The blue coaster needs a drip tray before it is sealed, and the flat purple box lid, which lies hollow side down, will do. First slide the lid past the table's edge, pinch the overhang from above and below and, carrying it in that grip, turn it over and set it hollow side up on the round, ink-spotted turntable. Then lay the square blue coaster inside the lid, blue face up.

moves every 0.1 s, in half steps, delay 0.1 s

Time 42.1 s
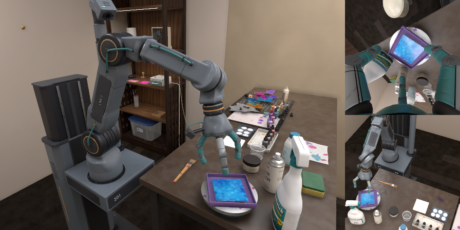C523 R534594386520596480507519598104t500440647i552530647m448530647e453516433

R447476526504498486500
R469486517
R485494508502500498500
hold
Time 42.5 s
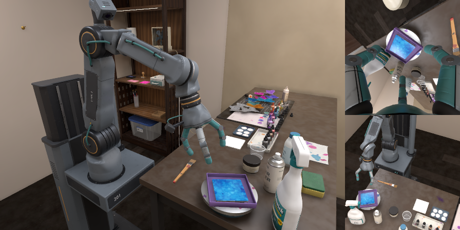C523 R525590392531594482508516598104t500440647i552530647m448530647e439512439

hold
hold
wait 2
R498500498
hold
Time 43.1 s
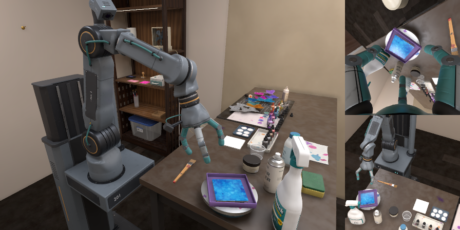C523 R524590392530594483508516598104t500440647i552530647m448530647e438512440

hold
hold
hold
hold
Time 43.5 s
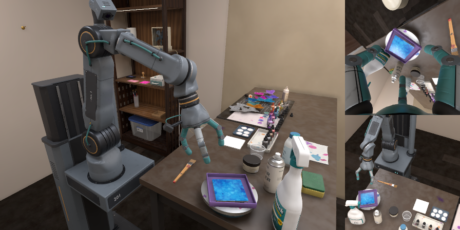C523 R524590392530594483508516598104t500440647i552530647m448530647e438512440

hold
hold
hold
hold
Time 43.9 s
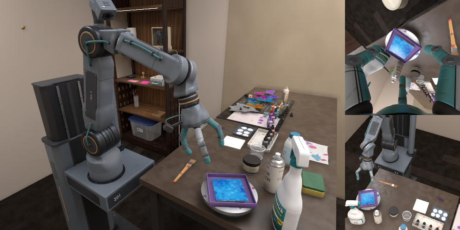C523 R524590392530594483508516598104t500440647i552530647m448530647e438512440

done
